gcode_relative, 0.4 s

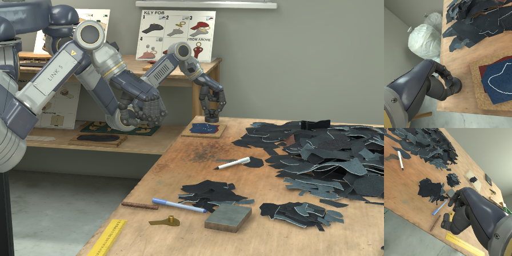R 470 -274 173, 0 0 -100, 100 9 0, 10, tips 18 29 106, 18 65 108, 6 43 74, -10 40 66, -22 39 59. L 497 502 37, 0 0 -100, -94 -34 0, 18, tips 15 -29 124, 24 -61 125, 6 -62 125, -10 -40 65, -21 -39 59. Base. Camera 851 -1585 532, -19 95 -25, 98 20 0

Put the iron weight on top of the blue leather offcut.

T1 G91 G1 X0.0 Y0.0 Z0.0 A0.0 B0.0 C0.0 S10.9
T2 G91 G1 X0.1 Y-4.0 Z24.8 A0.1 B-0.1 C-0.3 S2.0
T2 M100 (thumb) 0.1 -4.5 -1.0
T2 M100 (index) 0.0 2.6 -0.4
T2 M100 (middle) -0.9 3.1 -0.9
T2 M100 (ring) 0.0 0.2 -2.5
T2 M100 (little) 0.8 -0.1 -3.0
